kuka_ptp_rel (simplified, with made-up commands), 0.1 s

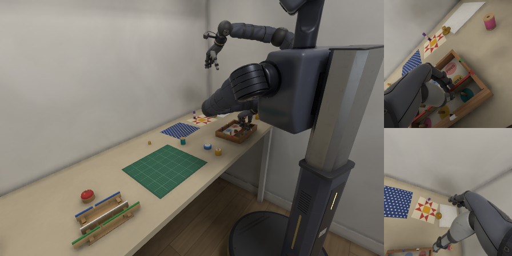R joints 113 10 -88 82 -103 88 -108, 577 40 402, 0 0 -100, 100 0 0, 96, tips 15 -12 123, 21 106 124, 4 106 125, -13 107 122, -28 104 102. L joints 59 -2 -97 99 23 -108 112, 412 -91 38, 3 4 -100, -96 -26 -4, 3, tips 15 -37 125, 24 -56 126, 6 -55 125, -11 -43 56, -22 -42 51. Torso joints 709. Base. Camera -394 664 542, 82 -39 -42, -46 -89 -6

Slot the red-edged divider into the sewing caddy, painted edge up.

L: PTP_REL {A1 0.46, A2 -0.02, A3 0.78, A4 0.77, A5 0.48, A6 -0.96, A7 -0.33}
L: GRIP(9.1)
L: SET_index({index_x -0.3, index_y -1.8, index_z 0.2})
L: SET_middle({middle_x 0.0, middle_y -1.9, middle_z 0.3})
